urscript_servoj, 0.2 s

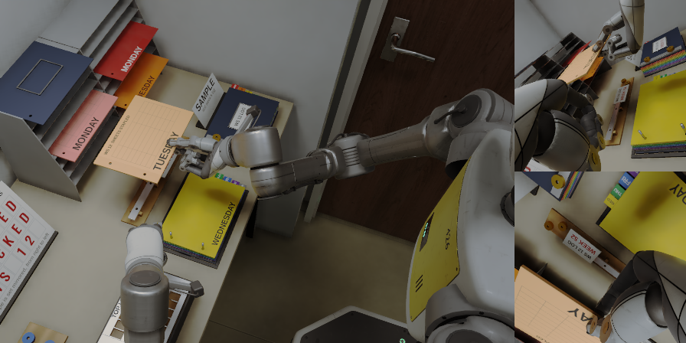R joints 28 19 -37 119 -4 -92 -133, 675 -142 210, 100 1 -3, -3 -1 -100, 0, tips 18 44 134, 18 57 135, 7 48 68, -11 47 60. L joints 82 62 -109 106 -12 -1 98, 618 90 161, 13 -23 -96, -49 83 -27, 0, tips 25 -68 94, 24 -59 110, 6 -43 69, -11 -41 63. Torso joints 776. Base. Camera 346 483 1128, 12 -56 -82, -95 -31 8
servoj([0.4932, 0.3298, -0.6420, 2.0720, -0.0741, -1.6013, -2.3264]) # right
rq_move(255) # right
set_thumb([0.018, 0.044, 0.134]) # right
set_index([0.018, 0.057, 0.135]) # right
set_middle([0.007, 0.048, 0.068]) # right
set_ring([-0.011, 0.047, 0.060]) # right
servoj([1.4341, 1.0789, -1.9106, 1.8540, -0.2097, -0.0123, 1.7178]) # left
rq_move(255) # left
set_thumb([0.025, -0.068, 0.094]) # left
set_index([0.024, -0.059, 0.110]) # left
set_middle([0.006, -0.043, 0.069]) # left
set_ring([-0.011, -0.041, 0.063]) # left
set_torso([0.776])
set_base([0.000, 0.000, 0.0000])

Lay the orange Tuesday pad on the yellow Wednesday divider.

servoj([0.3942, 0.3177, -0.7350, 2.1434, -0.1918, -1.6205, -2.2924]) # right
set_thumb([0.023, 0.085, 0.110]) # right
set_index([0.027, 0.017, 0.108]) # right
set_ring([-0.011, 0.046, 0.060]) # right
servoj([1.4319, 1.0780, -1.9095, 1.8530, -0.2103, -0.0130, 1.7171]) # left
set_thumb([0.024, -0.065, 0.104]) # left
set_index([0.023, -0.050, 0.075]) # left
